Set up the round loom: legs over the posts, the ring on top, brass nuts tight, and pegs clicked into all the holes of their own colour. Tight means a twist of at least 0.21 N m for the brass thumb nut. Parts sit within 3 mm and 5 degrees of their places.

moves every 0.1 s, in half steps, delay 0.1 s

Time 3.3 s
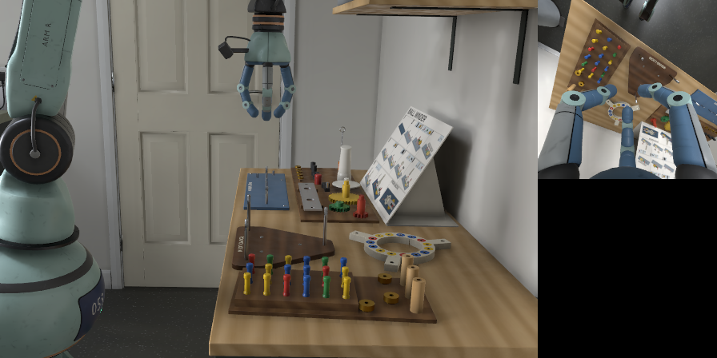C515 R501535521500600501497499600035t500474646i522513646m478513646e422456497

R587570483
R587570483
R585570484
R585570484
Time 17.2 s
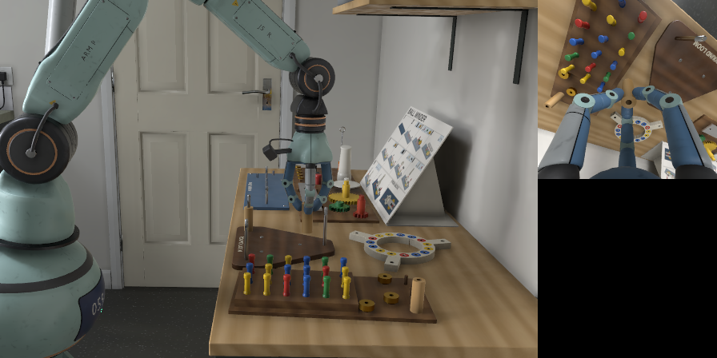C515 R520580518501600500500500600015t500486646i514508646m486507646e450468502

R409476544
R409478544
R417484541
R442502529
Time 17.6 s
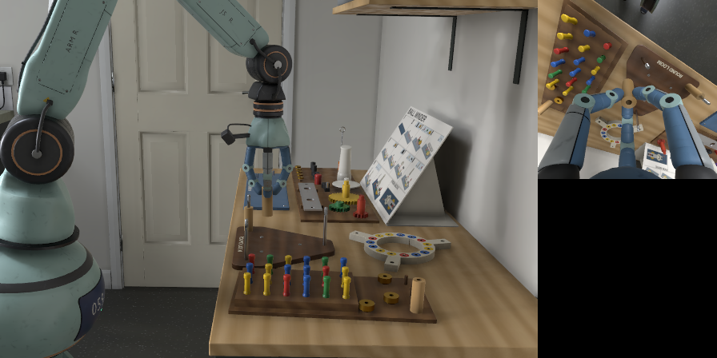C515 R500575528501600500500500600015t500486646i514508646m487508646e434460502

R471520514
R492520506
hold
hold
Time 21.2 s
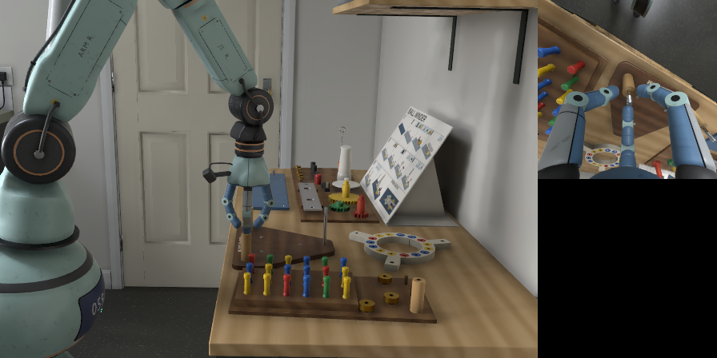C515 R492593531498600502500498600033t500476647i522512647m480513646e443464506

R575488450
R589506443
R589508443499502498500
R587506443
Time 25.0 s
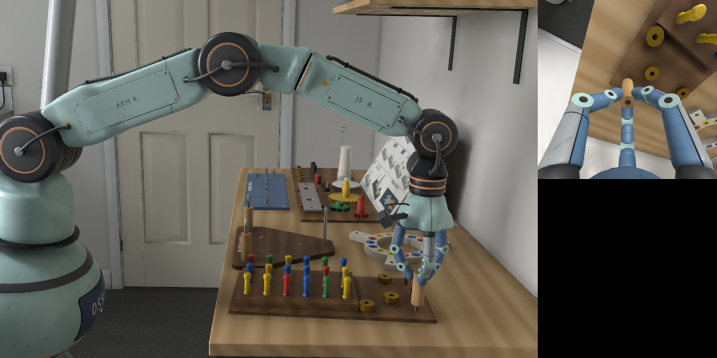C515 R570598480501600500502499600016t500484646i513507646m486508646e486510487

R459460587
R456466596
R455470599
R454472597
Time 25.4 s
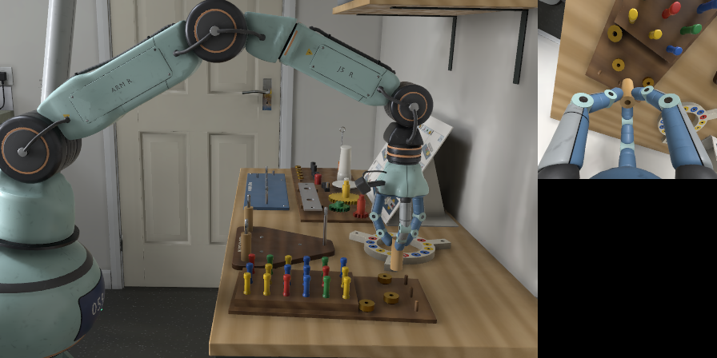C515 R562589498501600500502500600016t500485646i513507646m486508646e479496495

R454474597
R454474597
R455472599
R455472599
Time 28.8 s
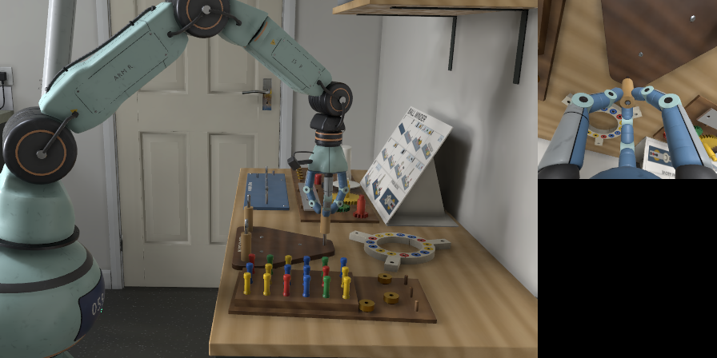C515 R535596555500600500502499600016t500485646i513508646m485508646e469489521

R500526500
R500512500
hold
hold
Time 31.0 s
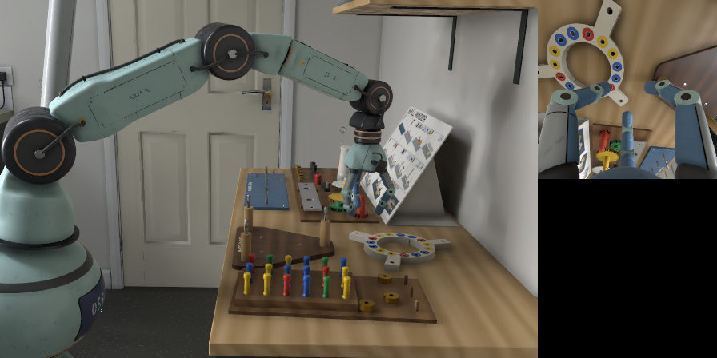C515 R558595557500600500403500526055t500465646i531518646m469518646e480507524

R518576502502468499500
R507556500
R500530500
hold
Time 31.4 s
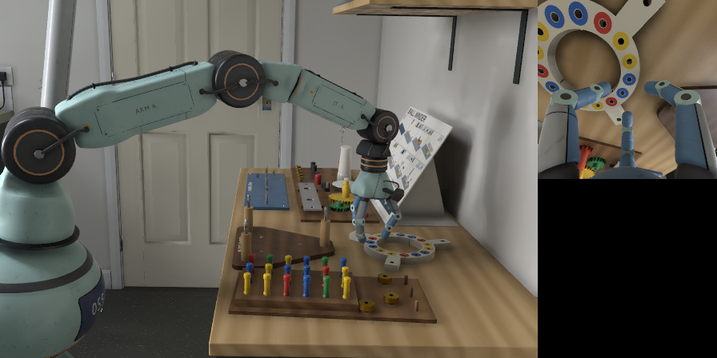C515 R561610557500600500400500505055t500465646i531518646m469518646e485520525

hold
hold
hold
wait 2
R502510499500498500500
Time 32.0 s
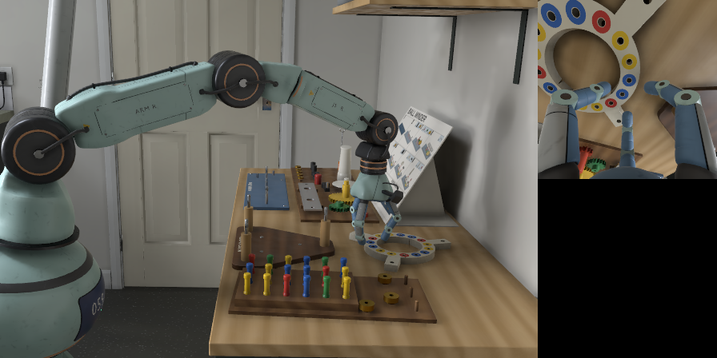C515 R561610558500600500400500506055t500465646i531518646m469518646e485520525

R502522499
R500524500
R500520500
R500512500
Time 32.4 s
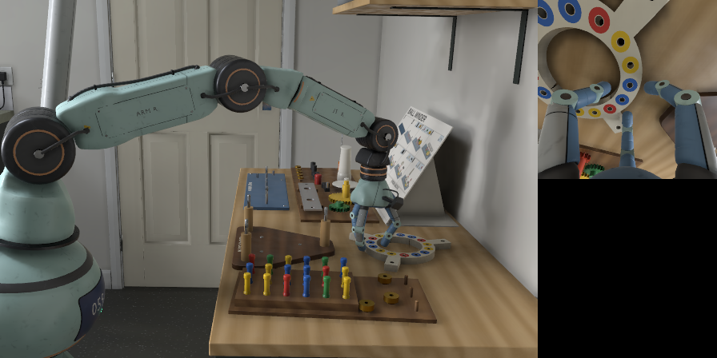C515 R561614557500600500400500505055t500465646i531518646m469518646e486522525

hold
hold
Rt500504500i496498500m504498500
R500502500
Rt500504500i496498500
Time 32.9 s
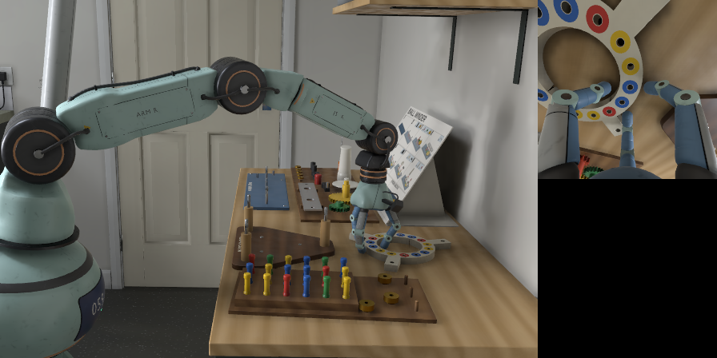C515 R561615557500600500400500505052t500467646i529517646m471517646e486523525

Rt500504500i496497500m503498500
Rt500504500i496497500m503498500
Rt500504500i496498500m503498500
Rt500504500i496498500m503498500
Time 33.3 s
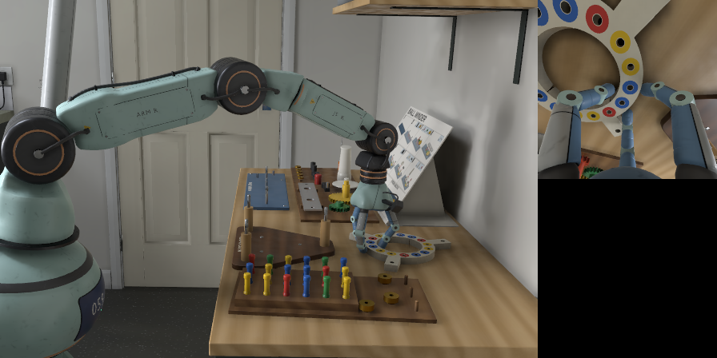C515 R561615557500600500400500505042t500472646i525514646m475515646e486523525

Rt500504500i496498500m503498500
Rt500504500i496497500m503498500
Rt500499501i501500500m503498501
Rt500500501i499499499m499500500
R500498500t500508497i489493495m509495496
R500484500t500517492i479487489m519489489
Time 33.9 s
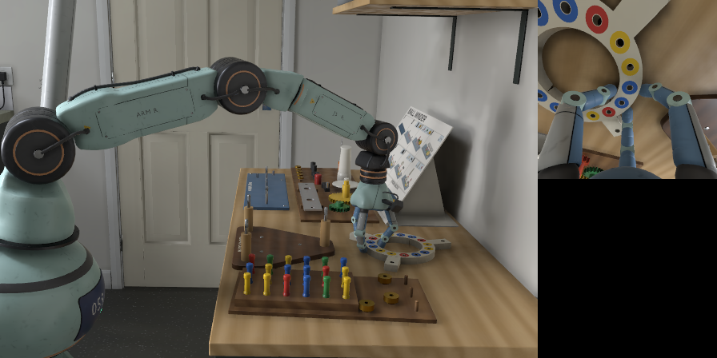C515 R561615557500600500400500505037t500474647i523513647m478513647e486523525

R500464500t500522489i473484484m526485485
R498440501t500522489i479485487m522486487
R500424500t500523489i487486491m517485489
R500416500t500522490i493485494m510483492
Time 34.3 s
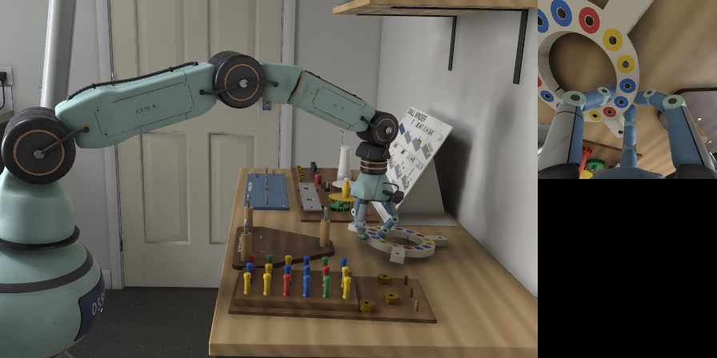C515 R561608558500600500400500505022t500475646i509512642m488513643e485519525

R498418501i494484494m509482492
R491416501500502500500
R478422500499504498500t500523489i496483494m508481491
R452442500499506498500
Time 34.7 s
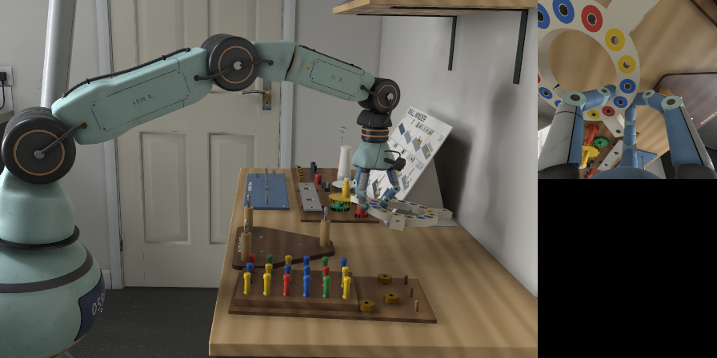C515 R561590558500600500400500505022t500474647i508511642m489512643e482511524

R426464504501510497500i497483494m507481491
R412484505501512497500t500524488i498483495m506481492
R407496504499512498500
R408502503499512498500i500483496m505481493
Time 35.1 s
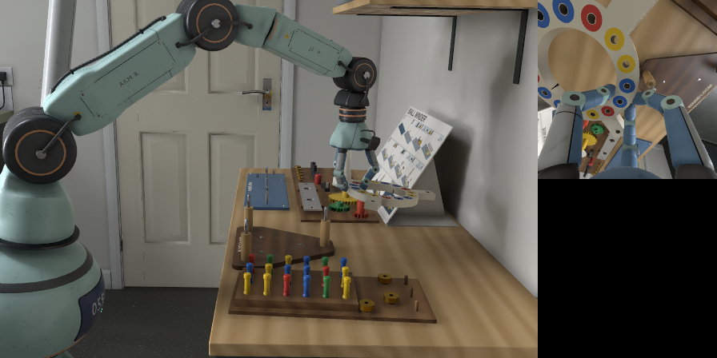C515 R546581558502600500401502512021t500473647i508510642m488511643e471491522

R408502503499512498500
R407500504499512498500i501483496m504481493
R407500504499512498500
R410502505499512498500t500526487i502483496m503480493
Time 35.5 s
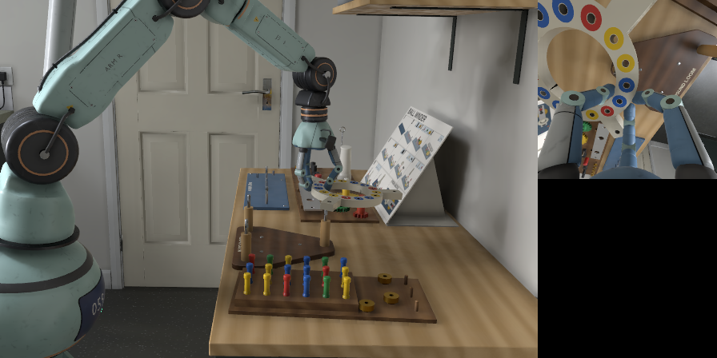C515 R526582559504600499402504521021t500473647i509509643m488511643e458478520

R410502505499512498500
R411502504499512498500
R411502504499512498500
R416502503499510498500i503483496m502481494
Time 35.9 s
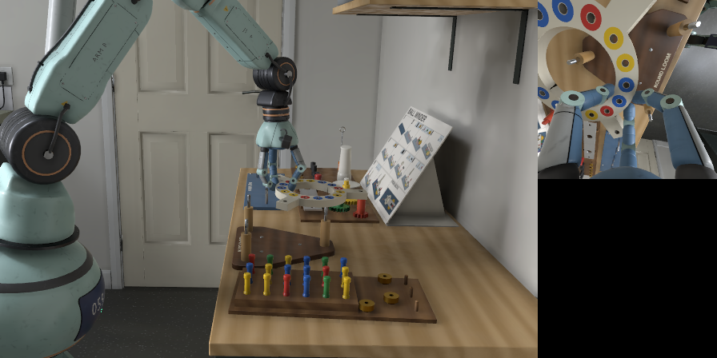C515 R506582560506600498405506530022t500472647i509509643m488510643e447469517

R426506504499510498500
R453516502
R479522502
R494516502
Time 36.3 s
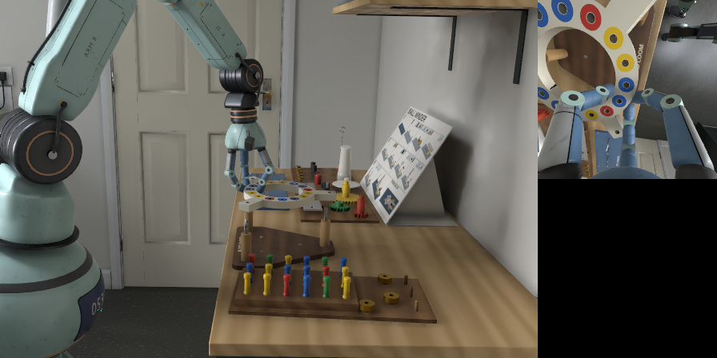C515 R490584561507600497407507537022t500472647i510509643m488510643e440465516

R498506501500502500500
hold
R500498500500500500500
R502498499
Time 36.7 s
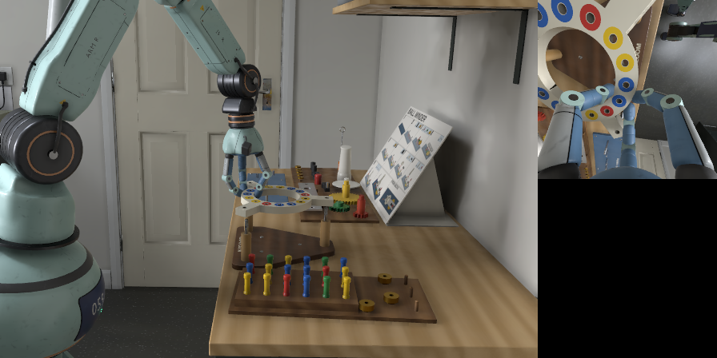C515 R490587561507600497408507538022t500472647i510509643m489510643e441466517

hold
Rt499527486m502482494
hold
hold
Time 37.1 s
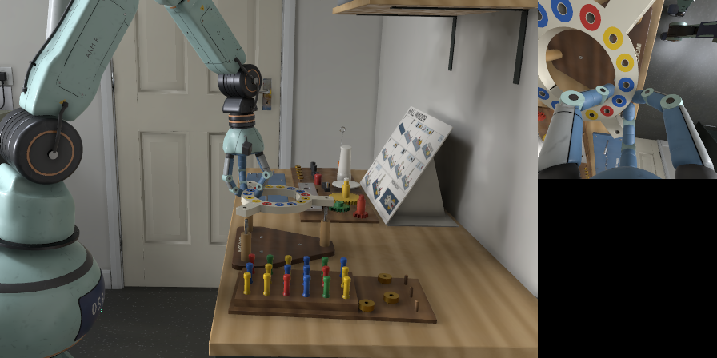C515 R490586561506600498408507537022t500472647i510509643m489510643e441466517

R498504501498498497500
R498508501497496495500
R498508501498496497500
R497506499496496498500
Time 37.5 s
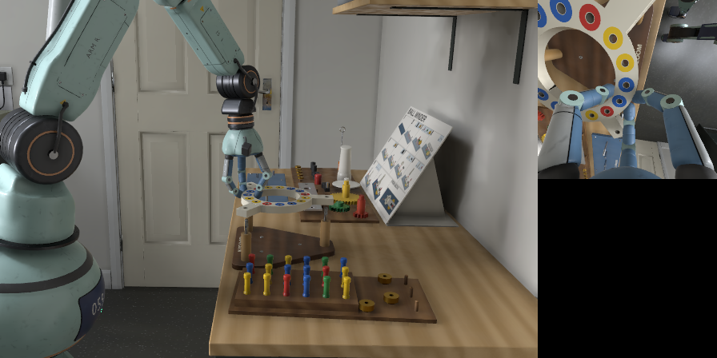C515 R490587561508600496407509536022t500472646i510509643m489510643e441466517

hold
R500500500499498498500
R500500500
hold
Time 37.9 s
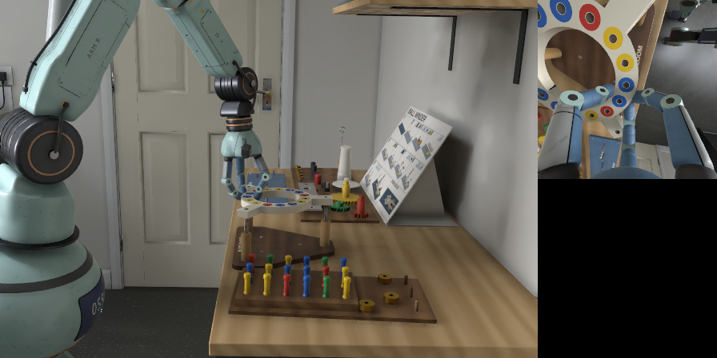C515 R489588561509599495406510534022t500472646i510509643m489510643e441466518

hold
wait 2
R500502500501502502500
R502506499
R502510499
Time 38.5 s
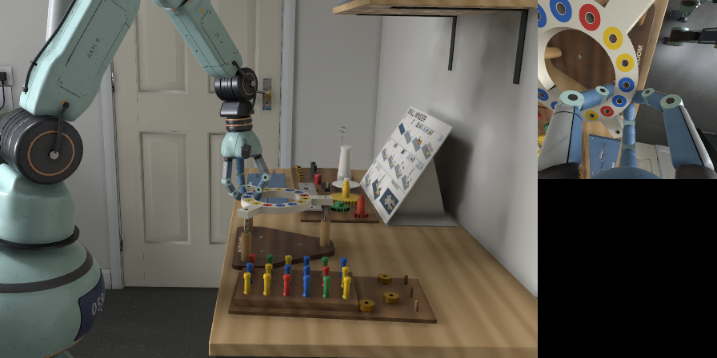C515 R489589561508600495406509534022t500472646i510509643m489510643e441466518

R500510500500500500500
R498510501
R500508500
R500504500
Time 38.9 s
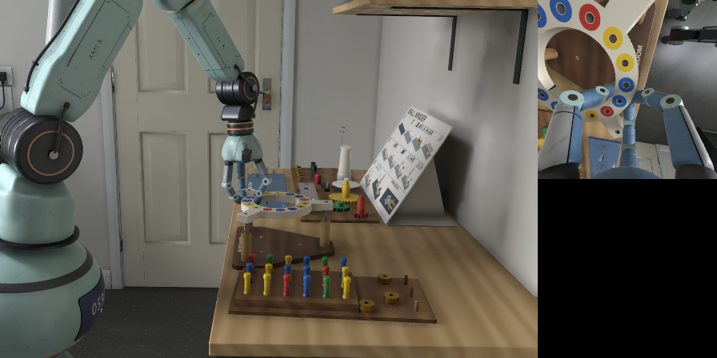C515 R489591561508600496407509535022t500472646i510509643m489510643e443467519

hold
hold
R500508500
R500520500
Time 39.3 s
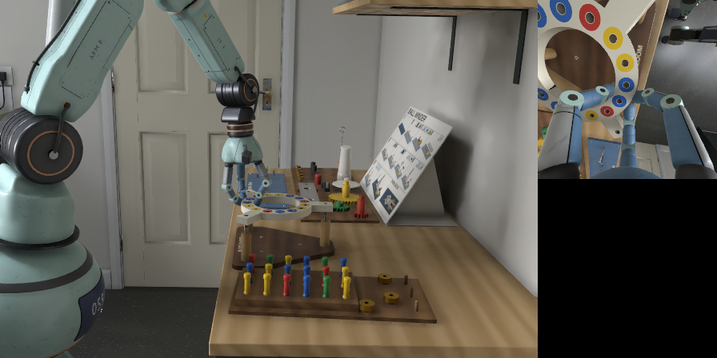C515 R489592561508600496407509534022t500472646i510509643m489510643e443467519

R500524500
R500522500
R500518500
R500512500
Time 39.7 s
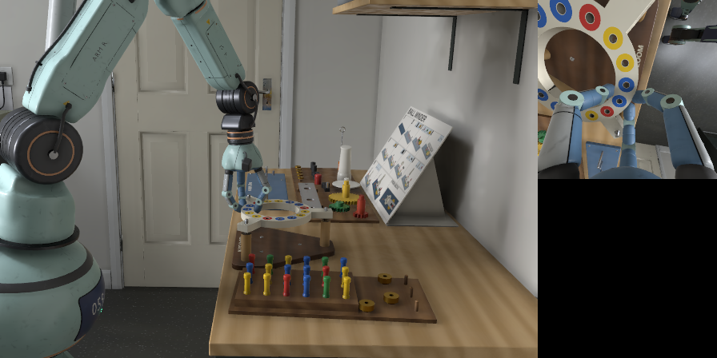C515 R489596561508600496407509535022t500472646i510509643m489510643e445469521

R500506500
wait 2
Rt500515495i500494499m502493498
Rt500501500i499500500m501500500
R500500500t500498500i502501500m498501500
Rt500496500i504502500m496502500
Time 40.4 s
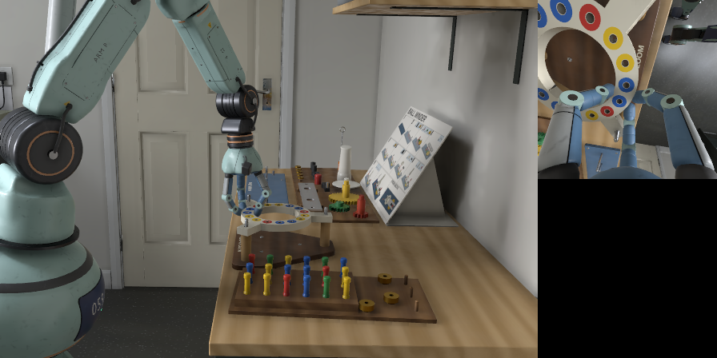C515 R489598561508600496407509535022t500472647i510509643m489511643e446470522

Rt500495499i513505501m490504501
R500498500t500495500i515506503m486504503
R500478500t500498500i512504503m489503503
R505458497t500502500i507502502
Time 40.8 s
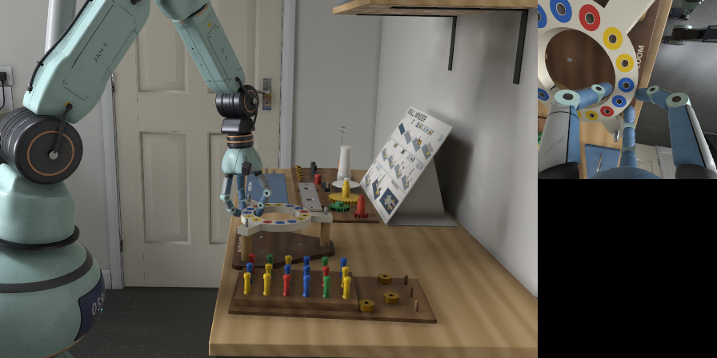C515 R489598561508600496407509534038t500466646i519513644m481514644e446470522

R526460473501504502500m497501501
R550472448501508502500t500503500i502501501
R566486433501508502500
R571498426501508502500m499500500
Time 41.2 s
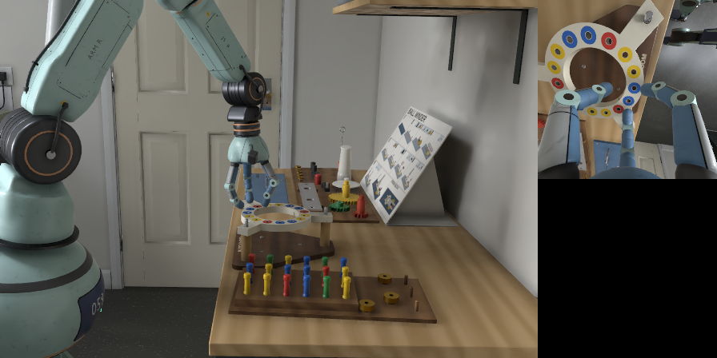C515 R495590556507600496408508537046t500468646i526515646m474516646e444467516

R575504424501510502500
R575506424501512502500
R575504424501510502500
R575504424501510502500
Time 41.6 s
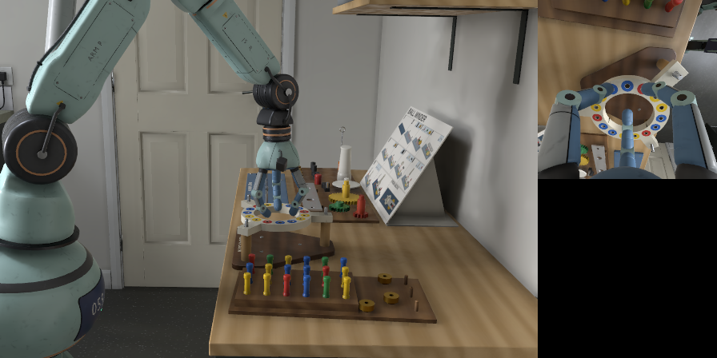C515 R509590541505600497410506543046t500469647i527516647m473516646e450470511

R575504424501510502500
R573506425500510500500
R573504425500510500500
R575504424500510500500
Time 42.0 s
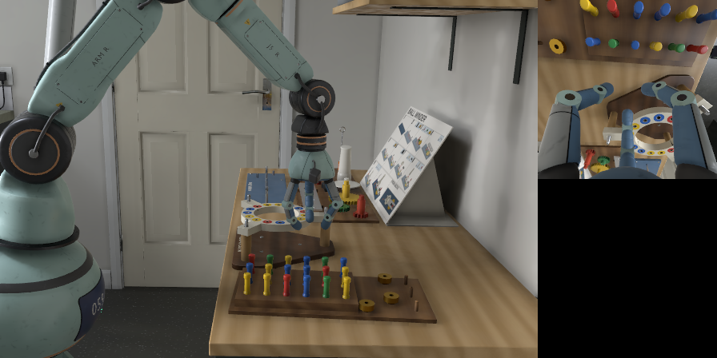C515 R527591522503600498414503551046t500469647i527516647m473516646e459475505

R573504425501510502500
R573504425501510502500
R575504424500510500500
R573506425500510500500
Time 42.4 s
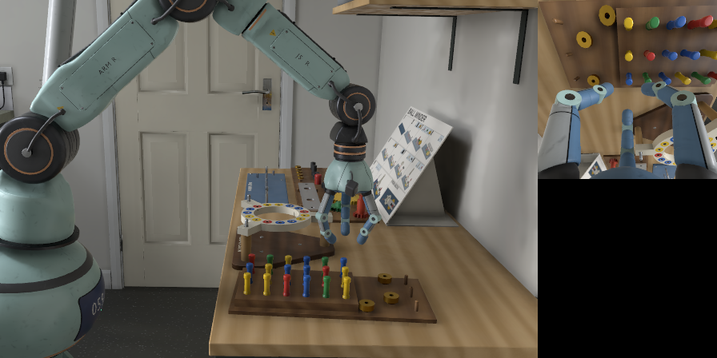C515 R541592508501600499417501556046t500469647i527516647m473516646e469483499

R571510426501510502500
R566514433501510502500
R542526458
R516536485499502498500
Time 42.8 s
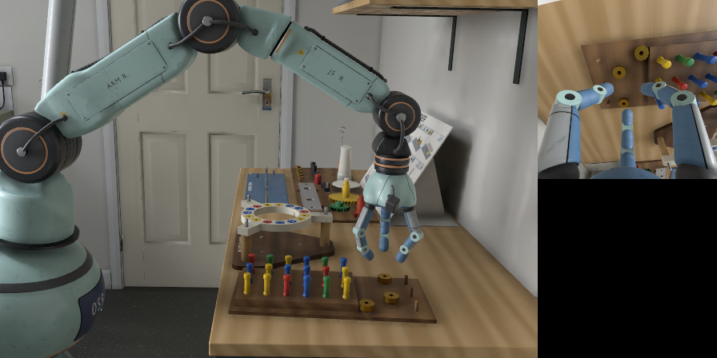C515 R558594489499600500423499563046t500469647i527516647m473516646e479496492

R502524499
hold
hold
R500500500
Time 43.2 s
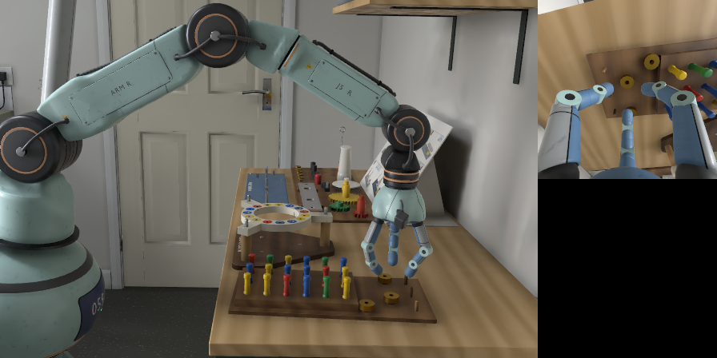C515 R560599487500600500423500564046t500469647i527516647m473516646e481500491

hold
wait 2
R500520500t500502499i497498499m503498499
R500538500502500499500t500509497i488493496m511493496
R500552500t500503499i496497499m504498499
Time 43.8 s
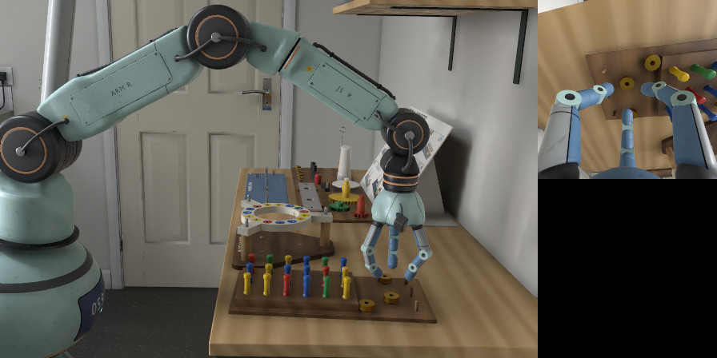C515 R560602487500600500423500564044t500470646i526515646m474515646e482500491

R500554500t500510497i488493495m512493495
R500548500t500500501i499499501m501500501
R500532500t500508498i490494496m510494496
R500516500t500495503i508504504m493504504
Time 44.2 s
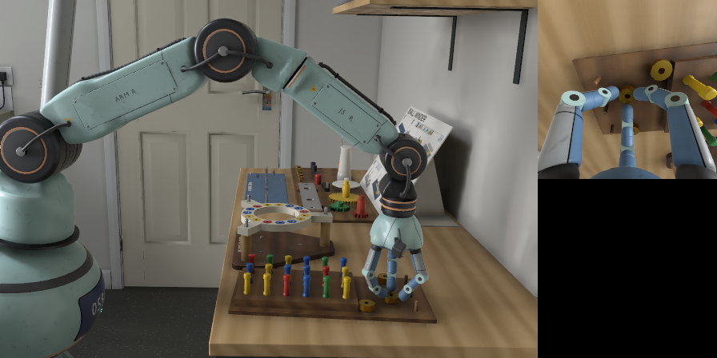C515 R560612487500600501423500564025t500477644i517510644m483510643e485506490

Ri508505503m492504503
Rt500493503i510506504m491506504
Rt500497501i504503501m496503502
Rt500506500i496497500m504498500
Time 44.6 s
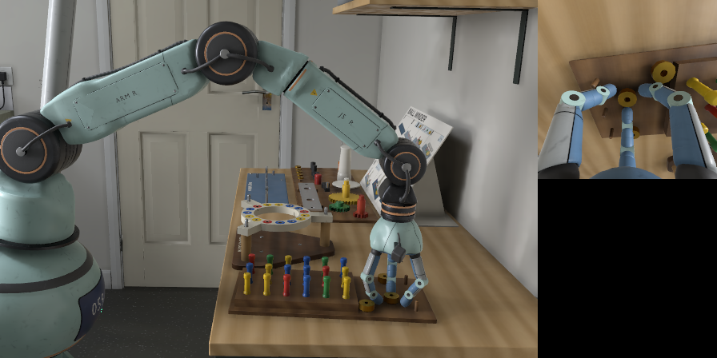C515 R560614487500600501423500564040t500473647i524514647m476514647e485507490

R500500500
R500502500i494497499m506497499
Rt500506500i495497500m505497500
Rt500506500i495497500m504497500
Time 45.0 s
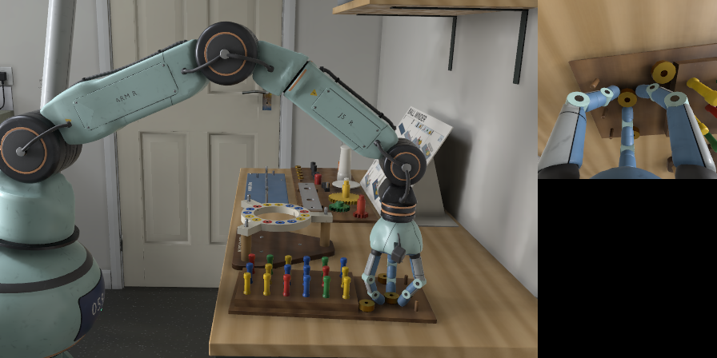C515 R560614487500600501423500564028t500479647i520511647m480511647e485507490

Rt500501500m504497500
Rt500503498i497498498m503498498
Rt500508496i491495495m509495495
R500498500t500514494i485492492m515492492
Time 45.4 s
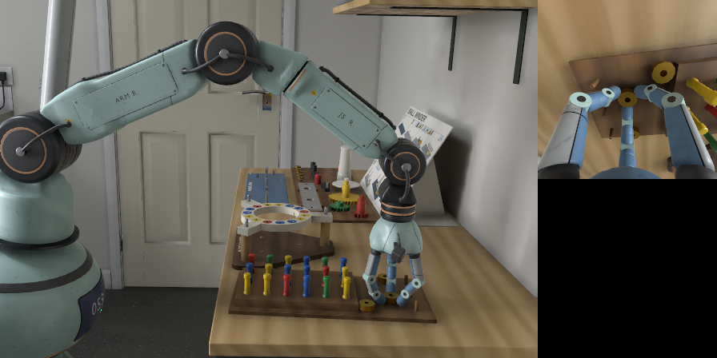C515 R560614487500600501423500564024t500481647i518510647m482510647e485507490

R500478500t500514494i483491491m516491491
R498454504
R482438524500492500500i483490491
R463434546500482500500
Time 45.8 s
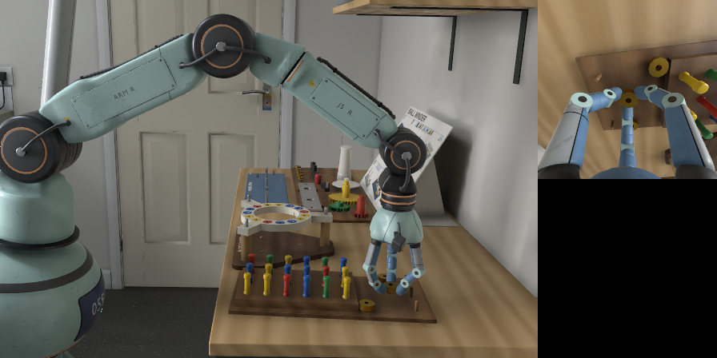C515 R560607488500600501423500564021t500483646i517510646m484510646e484504490

R448450566500476500500
R439472579498472501500
R435482586498468501500
R434482585501468502500
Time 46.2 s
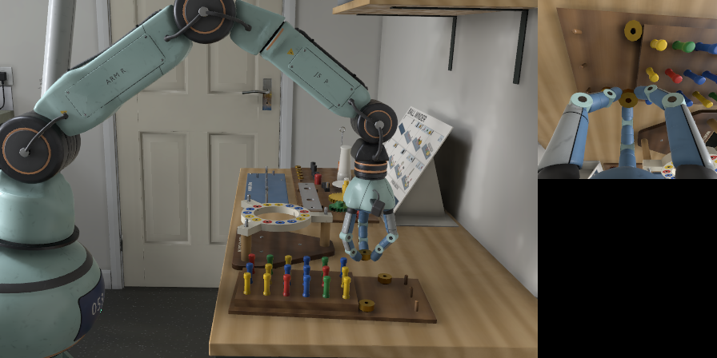C515 R548598503501600500412501547021t500483646i517510646m484509646e475490497

R435480584501470502500
R435480584501470502500
R435482584501468502500
R435482584501468502500
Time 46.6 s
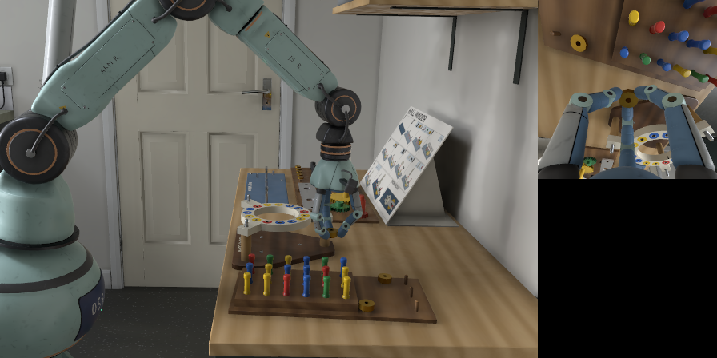C515 R534594522501600500403500525021t500483646i517510646m484509646e466481505

R435482584500470500500
R435482584500470500500
R435482584501470502500
R435482584501470502500
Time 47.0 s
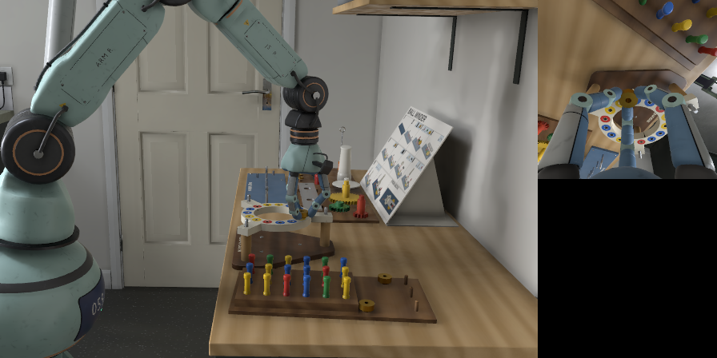C515 R520590541501600500400501502021t500483646i517510646m484509646e457475511

R434482585501470502500i483489490m515493492
R434482582501470502500
R437482582501468502500
R437482582501470502500
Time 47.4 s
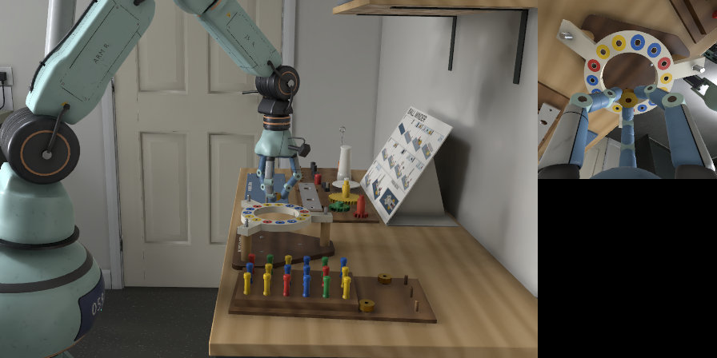C515 R505586559501600500402501478021t500483646i517509646m484510646e450471517

R435486584501470502500
R440492576500472500500
R461512550500482500500
R482530524501492502500
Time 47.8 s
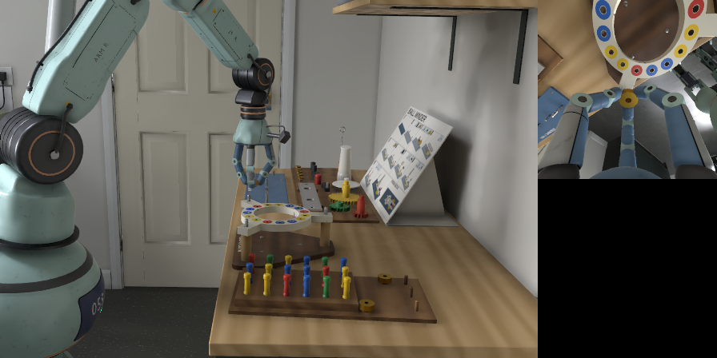C515 R492584576501600500409501458021t500483646i517509646m484510646e445470523

R496524508501496502500
hold
hold
hold
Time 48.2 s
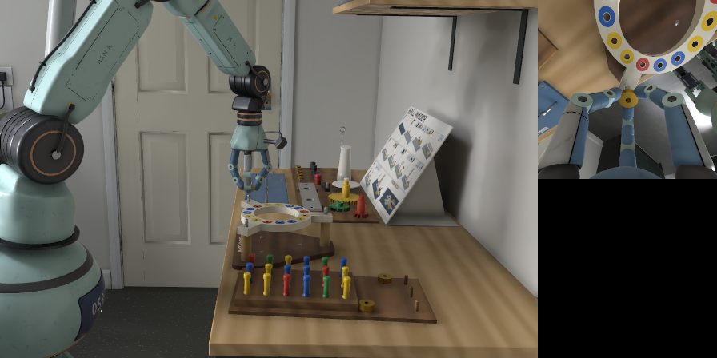C515 R491587578500600500410500455021t500483646i517509646m484510646e446472526

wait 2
R500502500i482491490m514492493
hold
R500500500
hold
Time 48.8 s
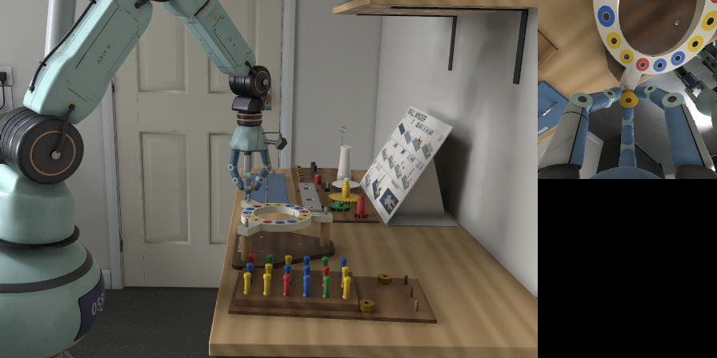C515 R491588578500600500410500456021t500483646i517510646m484510646e446472526

R500500500
R501506502499500498500
R501512504499500496500
R499516503499500496500
